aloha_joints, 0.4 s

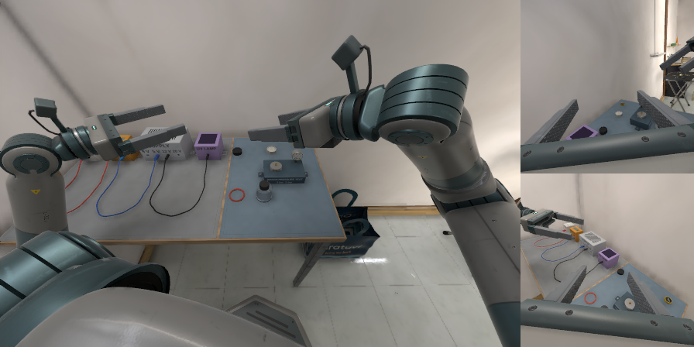R joints 74 13 -48 135 -121 85 43, 466 137 308, 36 80 -48, 91 -42 -2, 89. L joints -12 43 59 143 -86 63 -6, 438 410 288, 89 -46 -7, -46 -89 0, 128. Torso joints 644. Camera 128 31 527, 64 24 -73, 36 -93 0
[-0.205, 0.743, 1.030, 2.492, -1.509, 1.102, -0.105, 1.00, 1.290, 0.221, -0.845, 2.358, -2.107, 1.476, 0.751, 0.69, 0.644]

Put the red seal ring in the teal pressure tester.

[-0.205, 0.742, 1.030, 2.492, -1.508, 1.102, -0.105, 1.00, 1.219, 0.133, -1.048, 2.237, -2.161, 1.492, 0.661, 0.61, 0.644]
